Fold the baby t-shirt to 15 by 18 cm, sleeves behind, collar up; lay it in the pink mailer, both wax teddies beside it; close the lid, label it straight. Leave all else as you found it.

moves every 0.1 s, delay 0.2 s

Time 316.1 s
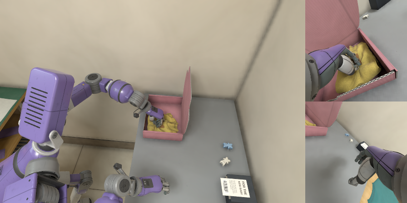C548 R506717325514599504596486526063t515508624i521586625m504585625r487586621e450686247 L510743426500600500400500505000t515451620i525445625m503446624r487448622e421702467

Li497522489m502510495
Li498523489
Lt507472483
hold
Lm502511495
Lr500501500
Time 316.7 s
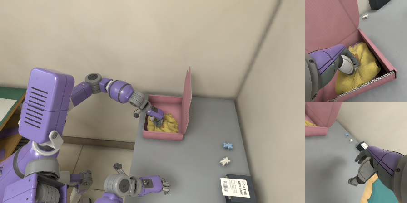C548 R506717325514599504596486526063t515508624i521586625m504585625r487586621e450686247 L510743426500600500400501505000t514451621i522445625m503445625r487449622e422702467

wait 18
L501502501
L502501501
L504500501
L505499501
Lt504481489i498517492m501508496r500498500
Lt502499499i499506497m501501499r500494500
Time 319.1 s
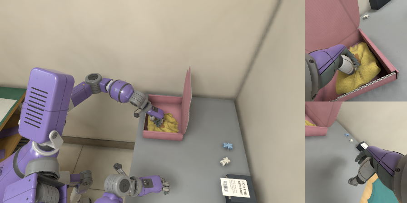C548 R506717325514599504596486526063t515508624i521586625m504585625r487586621e450686247 L511743426500600500400500505000t514451621i522445625m503445625r487450622e422701466

Lt501512503i499498500m501497500r500492500
Lt501514504i498497500m501496500r500493500
Lt501516504i498497500m501497500
Li499495500m500495501r500497500
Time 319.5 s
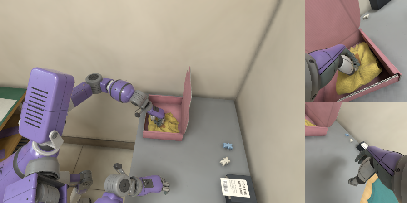C548 R506717325514599504596486526063t515508624i521586625m504585625r487586621e450686247 L512743426500600500400500505000t514453621i522444625m504444625r487445622e423701466

Li499494500m500494501r500496500
Lt500501500i500494501m500494501
Li500495501
Lt500501500i500495501m500495501r500498500
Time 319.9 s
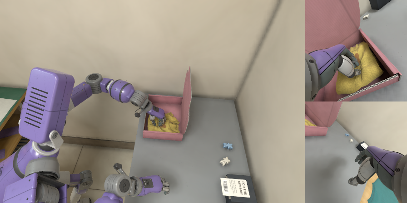C548 R506717325514599504596486526063t515508624i521586625m504585625r487586621e450686247 L512743426500600500400500505013t515468625i520440625m504440625r487440622e423701466

L500500500
L500499500t500502500r500498500
L500497500i501498500r500499500
L501494500t500502500i501498500m500498500r500498500
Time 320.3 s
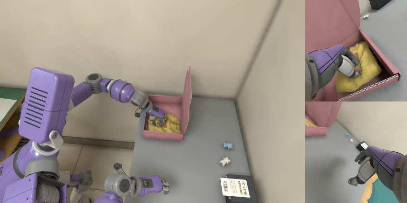C548 R506717325514599504596486526063t515508624i521586625m504585625r487586621e450686247 L512743426500600500400500505018t515468624i520435626m504435625r487437622e423701466

L501488501i501499500r500499500
L500483501t500502500r500498500
L499478503t500502500i500501500m500501500
L500474506t500503500i500499500m500500499r500497500
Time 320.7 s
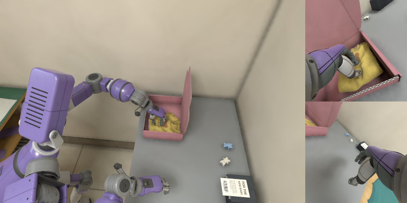C548 R506717325514599504596486526063t515508624i521586625m504585625r487586621e450686247 L512740426500600500400500505022t515470624i521433626m504433626r487435622e423700466

L499472510
L498472515t500503500m500498500r500497500
L497472519i500499500e493486504
L496476521t500502500i500499500m500498501r500498500
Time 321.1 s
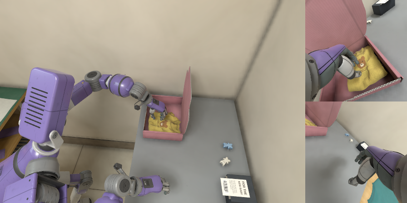C548 R506717325514599504596486526063t515508624i521586625m504585625r487586621e450686247 L511729429500600500400500505025t515473624i521433626m504433625r487433622e423696466

L496483520i500499500m500499500
L497490516
L499495509
L500498503
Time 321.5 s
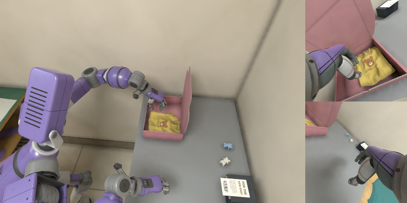C548 R506717325514599504596486526063t515508624i521586625m504585625r487586621e450686247 L510719437500600500400500505029t515475624i521431626m504431626r487430622e420692468

hold
hold
L492499499500501499500
L483498499500501497500
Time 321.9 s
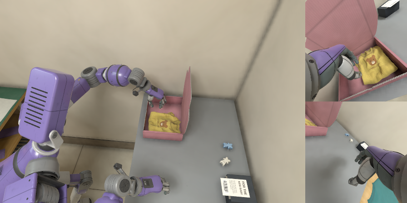C548 R506717325514599504596486526063t515508624i521586625m504585625r487586621e450686247 L510718439500600500400500505029t515475624i521431626m504431625r487430622e419691468

L473496499500501495500
L466495498500502494500
L463495498499503494500
L462494497499503494500e460499514
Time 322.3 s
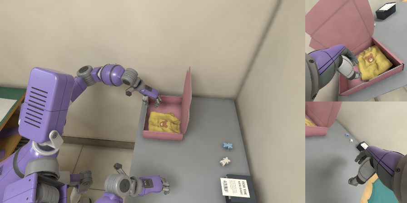C548 R506717325514599504596486526063t515508624i521586625m504585625r487586621e450686247 L501717439506600500400506506029t515475624i521431626m504431625r487430622e412692472

L462494497499503494500
L463494496499503495500
L464494495499503496500
L463493495499504496500
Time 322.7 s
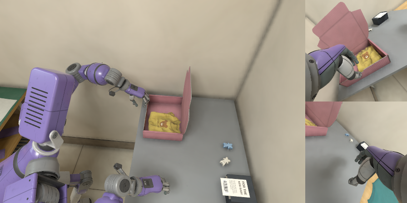C548 R506717325514599504596486526063t515508624i521586625m504585625r487586621e450686247 L486714438515599499402515510029t515475624i521431626m504431625r487430622e395693478

L464493495499504496500
L464493495499504496500
L468493495499504496500
L473494495499503497500
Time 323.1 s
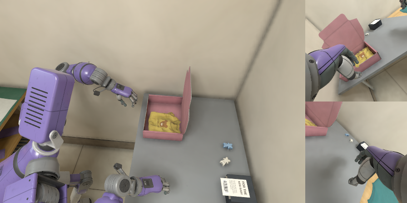C548 R506717325514599504596486526063t515508624i521586625m504585625r487586621e450686247 L470711435522598497404522515029t515475624i521431626m504431625r487430622e379693480

L480495496499502498500
L486497498499502498500
L493499499
hold
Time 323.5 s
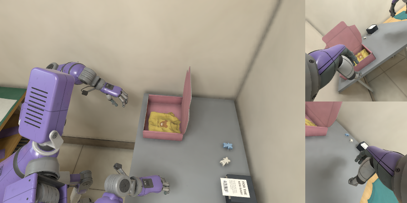C548 R506717325514599504596486526063t515508624i521586625m504585625r487586621e450686247 L460708433527596495406527519029t515475624i521431626m504431625r487430622e365693479

hold
hold
B503499504
B511496517
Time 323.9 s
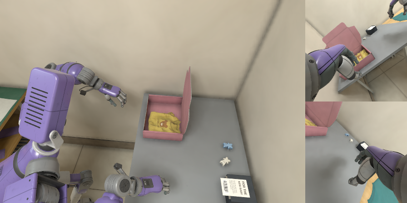C548 R506717325514599504596486526063t515508624i521586625m504585625r487586621e450686247 L458708433527596494406528520029t515475624i521431626m504431625r487430622e362693478

L501500500 B521491534
B532487550
B540485561
B543484566
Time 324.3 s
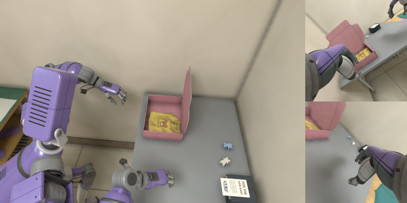C548 R514716334514599505594485532063t515508624i521586625m504585625r487586621e460686250 L458708438528596496405528513029t515475624i521431626m504431625r487430622e361693478

B541485564
B535487556
B528490545
B517493527
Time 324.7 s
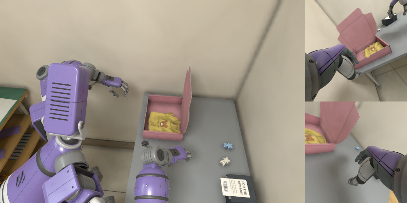C548 R533717361512599507586486549063t515508624i521586625m504585625r487586621e495686268 L460708453528596501404528495029t515475624i521431626m504431625r487430622e355693473

B506498510
hold
hold
hold
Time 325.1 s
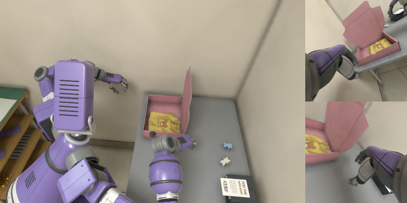C548 R539717372512599508582486555063t515508624i521586625m504585625r487586621e511686280 L459708459527596503405528488029t515475624i521431626m504431625r487430622e353693471

hold
R500500500
hold
hold
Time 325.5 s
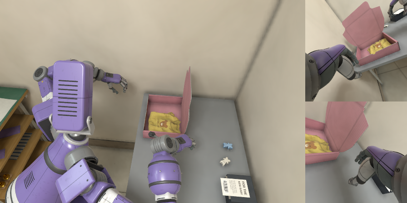C548 R538717372512599508582486555063t515508624i521586625m504585625r487586621e510686279 L458708458527596503405528488029t515475624i521431626m504431625r487430622e353693471

R508500497
R518501493m500501500
R528502490499501501500
R534503489
R538505490499501501500
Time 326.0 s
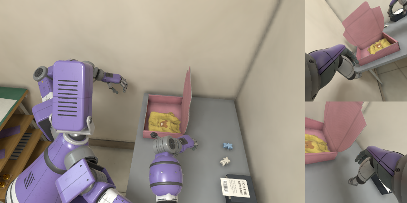C548 R542717370512599508582486555063t515508624i521586625m504585625r487586621e509687278 L458708458527596503405528488029t515475624i521431626m504431625r487430622e353693471

R538506492499501501500i500501500
R537507494499501501500
R538507495500501501500
R537509497499501502500
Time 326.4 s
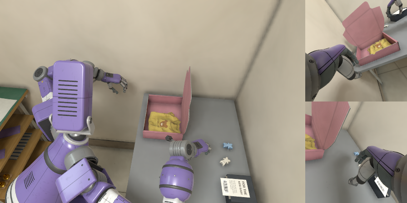C548 R557718366510599506583488554063t515508624i521586625m504586625r487586621e510688279 L458708458527596503405528488029t515475624i521431626m504431625r487430622e353693471

R537510499499502502500e508497516
R536513502499502502500e511496519
R536513504499502501500
R532514506498501501500
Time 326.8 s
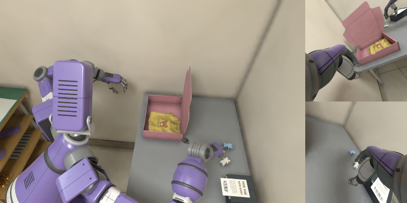C548 R573722365506600504585492553064t515508624i521586625m504586625r487586621e513688284 L458708458527596503405528488029t515475624i521431626m504431625r487430622e353693471

R527514507499501501500
R521511506499501501500
R515508504
R507504502
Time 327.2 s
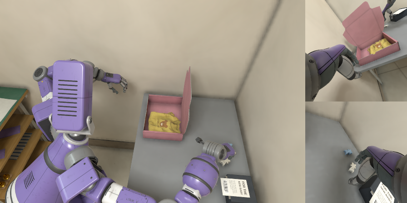C548 R587728367504600502586496551064t515508624i521586625m504586625r487586621e518688294 L458708458527596503405528488029t515475624i521431626m504431625r487430622e353693471

hold
hold
hold
R503502502500501501500
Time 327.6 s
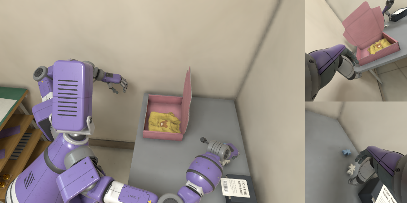C548 R591730368503600502586496551064t515508624i521586625m504586625r487586621e520689297 L458708458527596503405528488029t515475624i521431626m504431625r487430622e353693471

R507505503i500499500
R510508505499501501500
R511511505499502501500m500499500
R510513505499502501500
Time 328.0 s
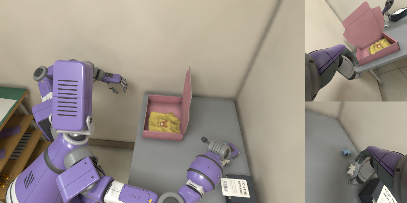C548 R592731369502600502586497550064t515508624i521586625m504586625r487586621e520689299 L458708458527596503405528488029t515475624i521431626m504431625r487430622e353693471

R509514504499501501500t500501500m500500501r500499500
R507515503499501501500i500499500m500499500
R505515502
R502515501t500505500i500497500m500498499e501504502
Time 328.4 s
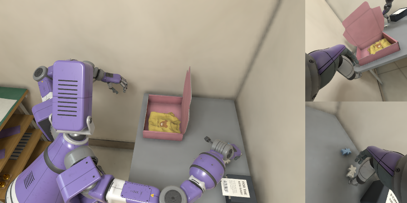C548 R596737371501600500588499548063t515508624i521586625m504585625r487586621e522691305 L458708458527596503405528488029t515475624i521431626m504431625r487430622e353693471

R501513500t500501500i500499500m500499500e500502500
R500510500
R500507500
hold
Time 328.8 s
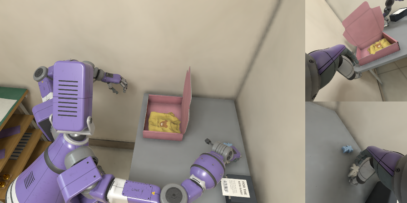C548 R597743371500600500588500548058t515511624i521583625m504584625r487585621e523693307 L458708458527596503405528488029t515475624i521431626m504431625r487430622e353694471

R500501500
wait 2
Rt500505500i500495500m500495500r500495500
hold
Ri500495500m500495500r500495500
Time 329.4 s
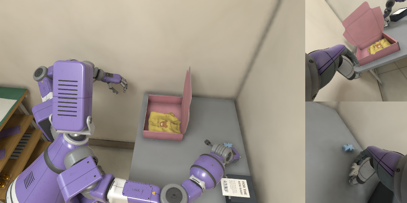C548 R597745371500600500588500548059t515510624i521584625m504584625r487585621e523693307 L458708458527596503405528488029t515475624i521431626m504431625r487430622e353693471

Rt500504500i500495500m500495500r500495500
Rt500504500i500495500m500495500r500495500
Rt500504500i500495500m500495500r500495500
Rt500504500i500495500m500495500r500495500
